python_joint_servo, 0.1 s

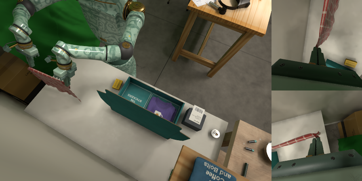R joints 98 27 -71 82 106 -116 -89, 629 -151 1084, 40 -1 -92, -1 -100 1, 2. L joints 104 22 -80 78 107 -108 0, 632 108 1086, 40 0 -92, -92 0 -40, 2. Torso joints 304. Base. Camera 792 599 1864, -36 -17 -92, -46 89 2
right.servo_j([1.707, 0.465, -1.246, 1.438, 1.844, -2.020, -1.561])
right.gripper.move(0.002)
left.servo_j([1.809, 0.378, -1.398, 1.368, 1.876, -1.889, 0.000])
left.gripper.move(0.002)
torso.move(0.304)
base.move(0.000, 0.000, 0.000)

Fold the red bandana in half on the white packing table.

right.servo_j([1.745, 0.479, -1.247, 1.474, 1.878, -2.048, -1.524])
right.gripper.move(0.004)
left.servo_j([1.847, 0.392, -1.395, 1.405, 1.902, -1.915, 0.034])
left.gripper.move(0.000)
torso.move(0.280)
